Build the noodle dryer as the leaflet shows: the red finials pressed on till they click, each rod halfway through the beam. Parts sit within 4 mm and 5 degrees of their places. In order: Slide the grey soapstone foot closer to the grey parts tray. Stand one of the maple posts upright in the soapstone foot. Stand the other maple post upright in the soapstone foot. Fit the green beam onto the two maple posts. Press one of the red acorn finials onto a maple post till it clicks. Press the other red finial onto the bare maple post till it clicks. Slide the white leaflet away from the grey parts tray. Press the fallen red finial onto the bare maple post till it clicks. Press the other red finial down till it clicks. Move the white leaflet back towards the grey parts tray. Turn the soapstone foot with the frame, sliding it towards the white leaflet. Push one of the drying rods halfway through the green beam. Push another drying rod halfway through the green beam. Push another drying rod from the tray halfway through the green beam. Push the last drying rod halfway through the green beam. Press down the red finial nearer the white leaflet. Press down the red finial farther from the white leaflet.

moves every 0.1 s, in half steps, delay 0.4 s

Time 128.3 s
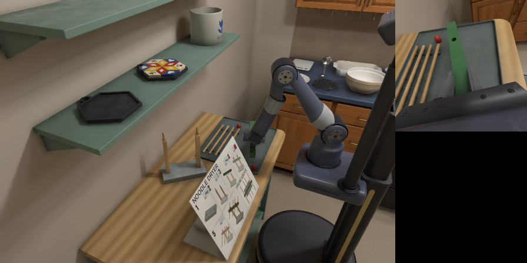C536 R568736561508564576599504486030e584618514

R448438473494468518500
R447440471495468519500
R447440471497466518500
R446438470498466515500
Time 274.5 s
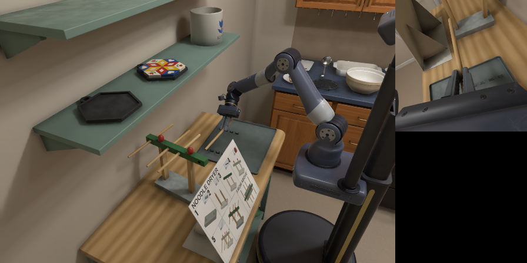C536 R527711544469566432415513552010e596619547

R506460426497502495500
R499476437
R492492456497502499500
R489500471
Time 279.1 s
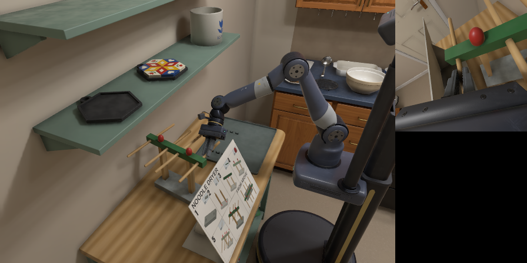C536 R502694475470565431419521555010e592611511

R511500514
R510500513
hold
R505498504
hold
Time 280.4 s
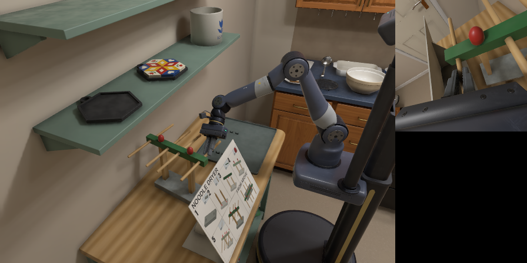C536 R503695476470564429418521554010e592611512

R503500501
hold
R506500506
R509500511
R510500513
R510498513
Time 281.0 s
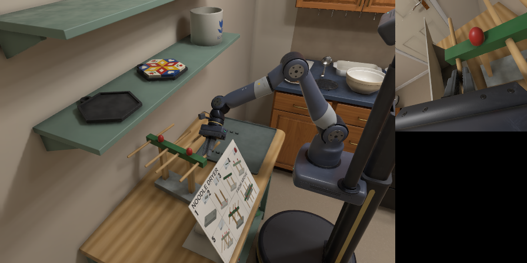C536 R502694475470564429418521554010e592611511

hold
hold
hold
R501498497502502499500
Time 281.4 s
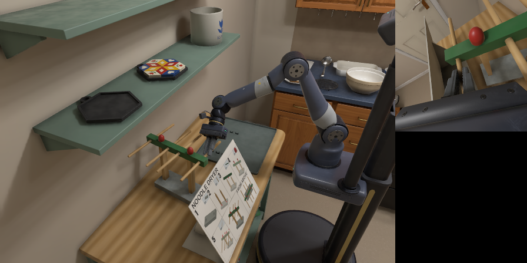C536 R504695477470564429418521554010e592611512

R499498494502504499500
R496498490
R495498489
R493500488
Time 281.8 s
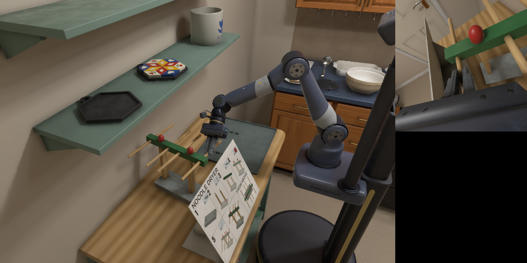C536 R504695478470564429418521554010e593611512

R494500490
hold
hold
hold
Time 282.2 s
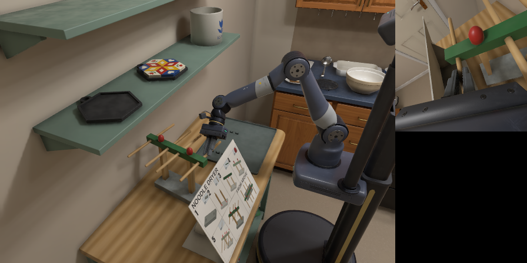C536 R503694476469565430419521555010e592611511

R500500496
R498500492
R498500492
R499500494
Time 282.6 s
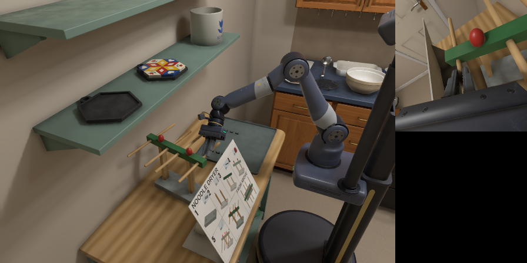C536 R502694474469565430419521555010e592611511

R498500497
hold
hold
R503500501
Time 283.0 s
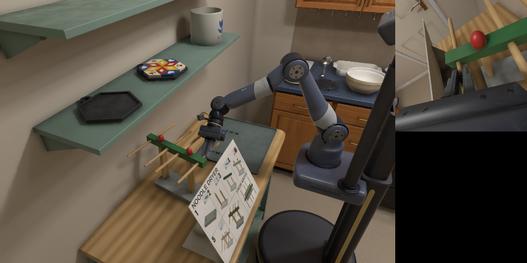C536 R501694473469565430419521555010e591612510

hold
R505500504
R508500509
R509500511
R509500511500500500512
hold
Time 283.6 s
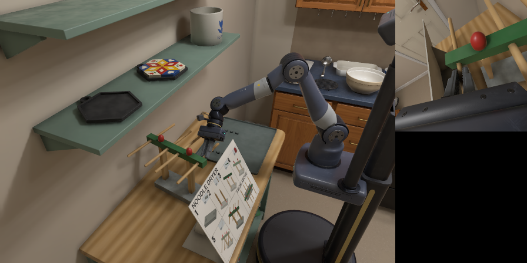C536 R501694472469565430419521555010e591612510

hold
hold
R504494502
R502482508
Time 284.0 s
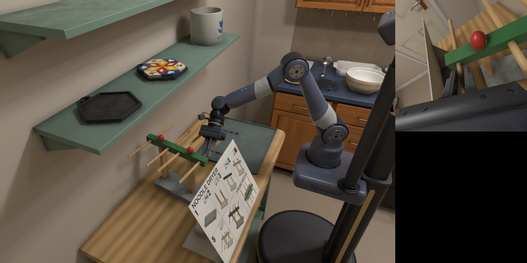C536 R502695474469565430419521555022e592611511

R503466512
R502448515
R499438514501502502520
R486442508502504508500
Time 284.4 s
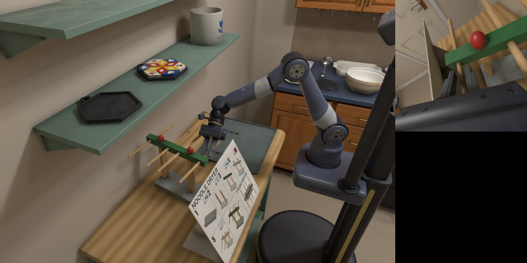C536 R502693475469565430419521555022e592611511

R472454503503506512500
R455470499503510520500
R446484496504512526500
R450490495503510524500
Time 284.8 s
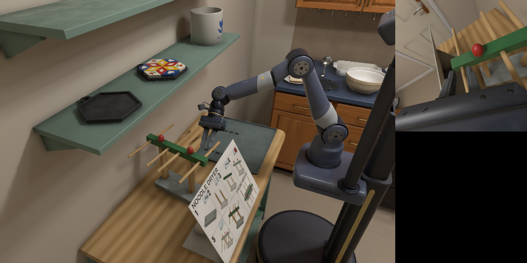C536 R501683477467565431420519556028e596608512

R463492497503508520500
R479496501
R496498500500502504500
R501498502
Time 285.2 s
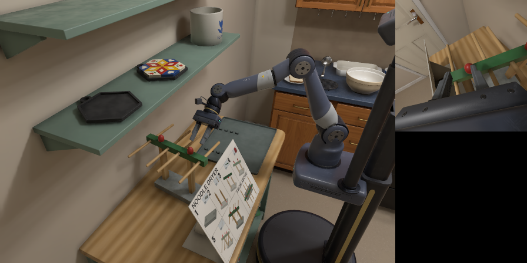C536 R490677477452560436422504563042e596608510

hold
hold
R499512494
R493526485
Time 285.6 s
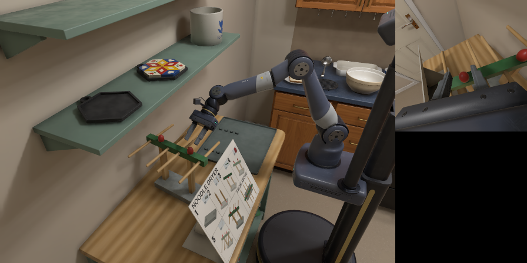C536 R487677477447557438424500564042e595609510

R492536486
R494536490
R498532497
R502522499
R503510501
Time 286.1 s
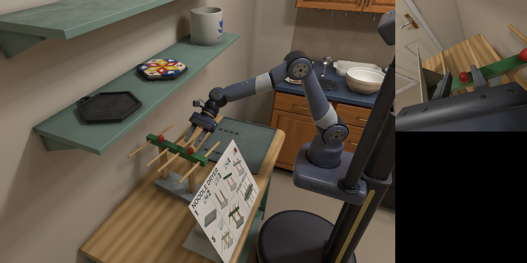C536 R486680475447557438424500565042e593610509

R503502501
hold
R504498502500500500473
hold
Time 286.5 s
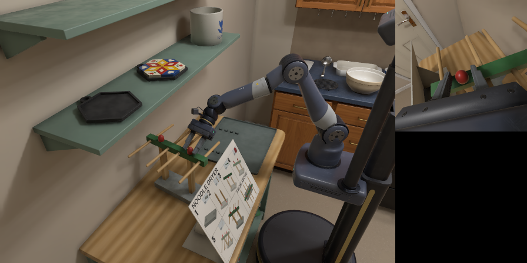C536 R485687473447557437424500564042e590613509

hold
hold
hold
hold
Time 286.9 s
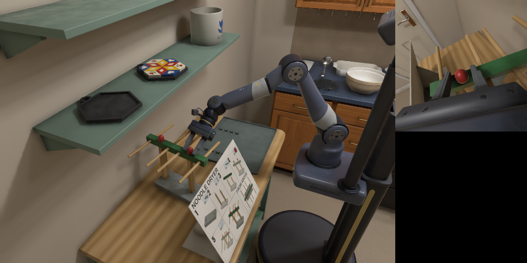C536 R485687473447557437424500564034e590613509

hold
R503500501
R503502501
R503506501499500503500
R501508502
R501510502
R503508501
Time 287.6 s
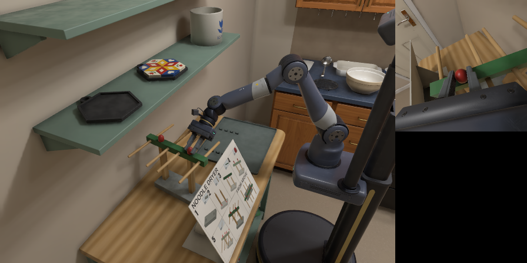C536 R485687473447557437424500564026e590613509

R503502501
R503496501
R503490501
R503486501
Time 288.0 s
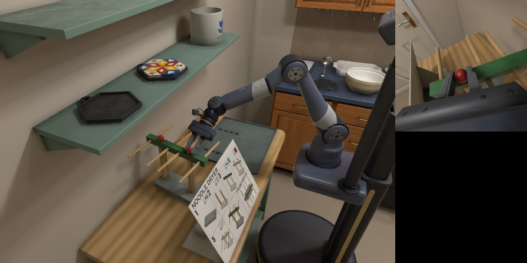C536 R484687473446556437423499564026e590613509

R503486501
R503490501500500500500
hold
hold
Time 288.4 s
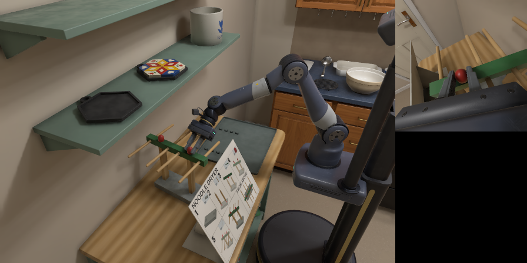C536 R485686473447557437424499564026e590612509

R504504502
R504512502500500500518
hold
R504502502
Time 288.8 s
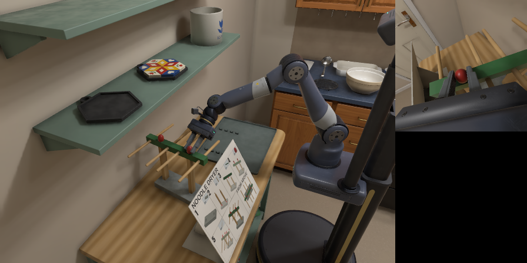C536 R484686473447557437424500565026e590612509

hold
R504496502
R505480504
R507462507
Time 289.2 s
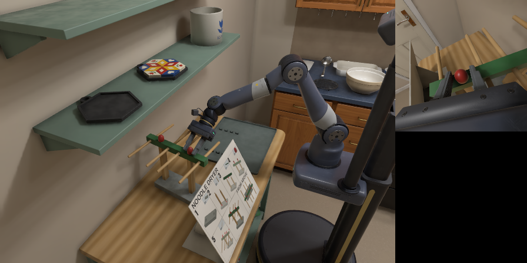C536 R484688473447557437424500564044e590613509

R502450515500502500500
R490446525500504500500
R466456540498508501500
R443472552498512501500
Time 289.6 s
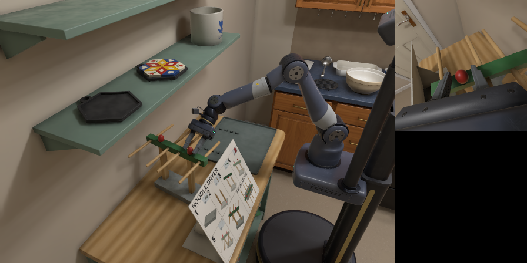C536 R485685474447557438424500565044e590612509

R425486558500514500500
R417490560500516500500
R420498561500516500500
R429504556500516500500
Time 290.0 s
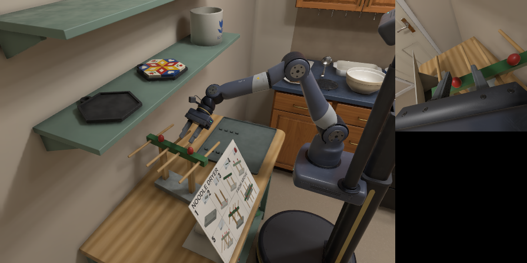C536 R477675482443557441428500569044e590613511

R445508543500512500500
R462508530500508500500
R480504517
R496498505499502503500
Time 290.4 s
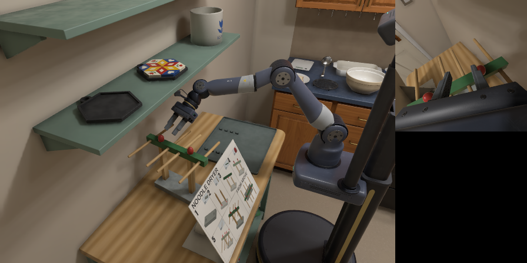C536 R462674493438557446435500576044e582620515

hold
hold
hold
hold
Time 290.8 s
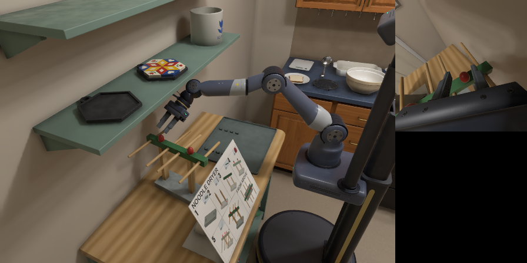C536 R454676499436558449439501579044e575628517

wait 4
R497512495
R491526489
R490538487502500499500
R493536493
R498532497
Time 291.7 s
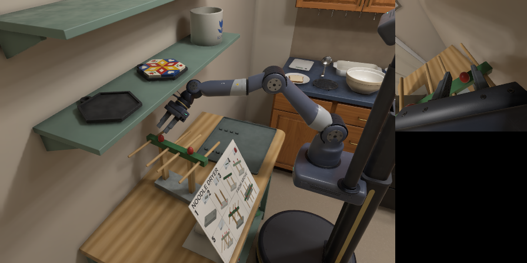C536 R454676499435557450439500579044e575628517

R503524501
R504512502
hold
R503498501
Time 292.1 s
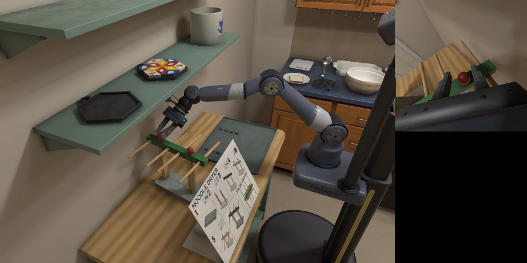C536 R452683496436558450439500579044e572632516

R503498501500500500471
hold
hold
hold
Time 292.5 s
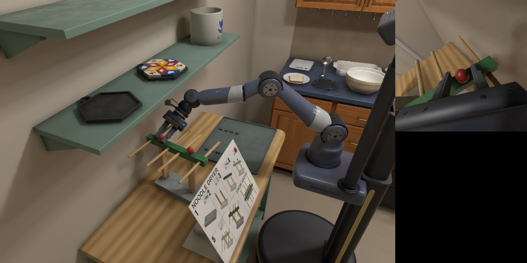C536 R451687496435558450439500579044e571633516

hold
hold
hold
hold
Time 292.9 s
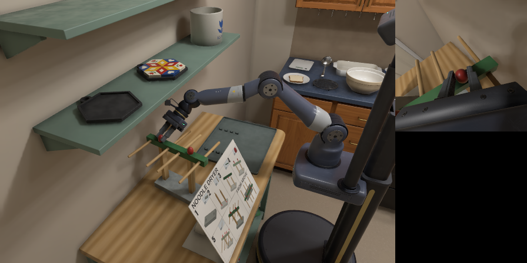C536 R451687496436558450439500579026e571633516

R503500501499500503500
R503504501
R503508501
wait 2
R503502501
R503496501
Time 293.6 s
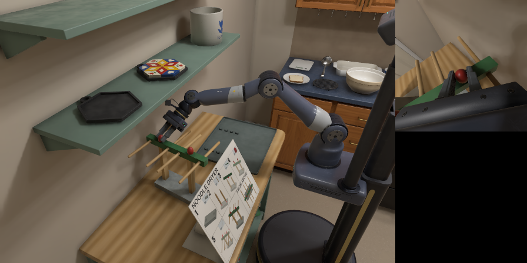C536 R451687496435557450439500579026e571633516

R503490501
R504484500
hold
R504490502
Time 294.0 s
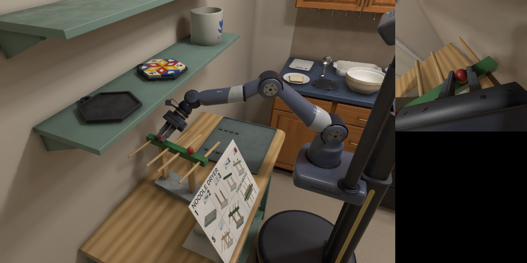C536 R451687496435557450439500579026e571633516

hold
hold
hold
R503502501
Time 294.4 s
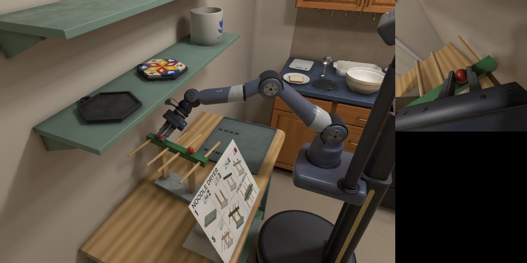C536 R451686496435557450439499579026e572632516

R503510501500500500518
hold
R506502501
hold
R504498502
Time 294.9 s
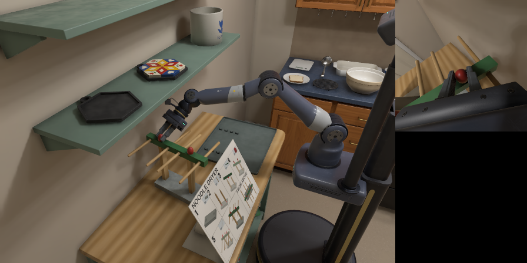C536 R451687496435557450439499579026e571633516

R508484505
R515470509
R526458519498498501500
R534456528498496504500
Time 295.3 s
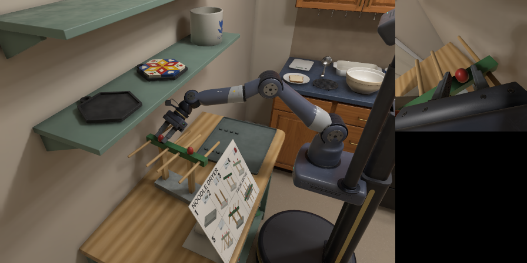C536 R451687496435557450439499579044e571633516

R546462540493492507500
R555472551489488509500
R562482558488486512500
R565486561488484512526
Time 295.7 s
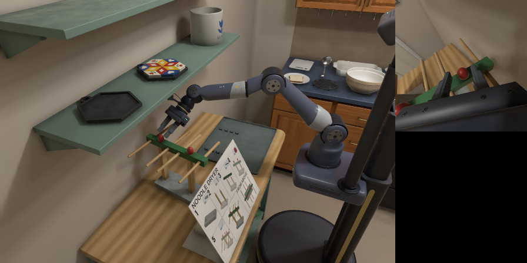C536 R456680500435556449438499578044e576627518

R566488562488484512500
R564492562487484510500
R564496559487484510500
R560498555487486510500
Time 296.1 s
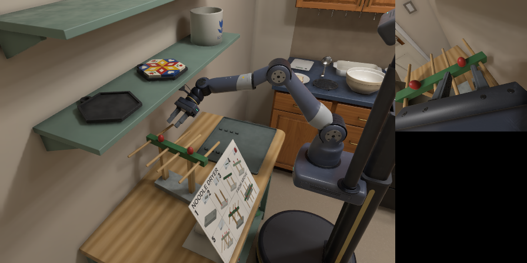C536 R467676510436548440431500573044e581622524

R550496547489488509500
R538498535493490507500
R522498517
R510498505
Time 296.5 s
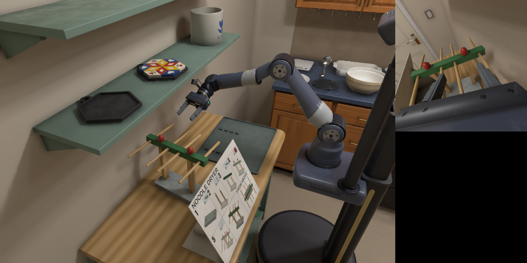C536 R482674525441535428423500564070e587620535

R504498500500498500500
hold
hold
hold
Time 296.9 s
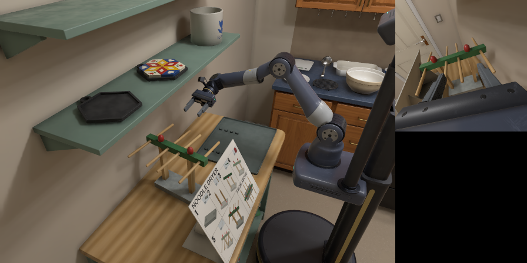C536 R487674530443531424420500560070e588621538

hold
hold
hold
hold
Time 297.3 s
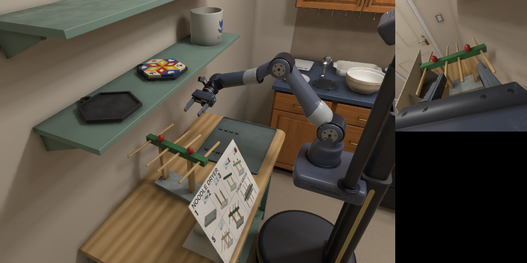C536 R487674530443531424420500560070e588621539

hold
hold
hold
hold
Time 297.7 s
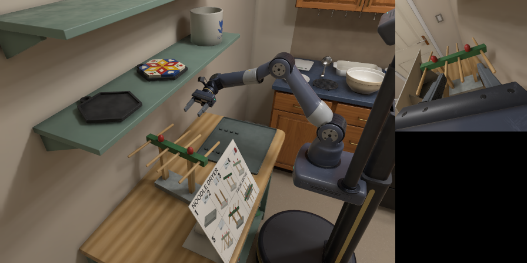C536 R487675530443531424420500560070e588621539

hold
hold
hold
hold
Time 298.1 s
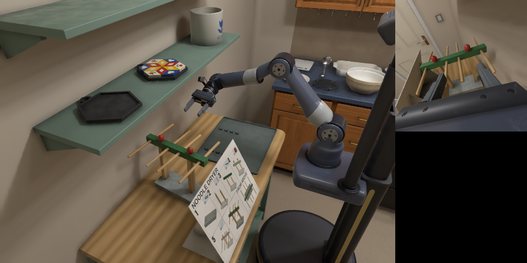C536 R487675530443531424420500560070e588621539

done
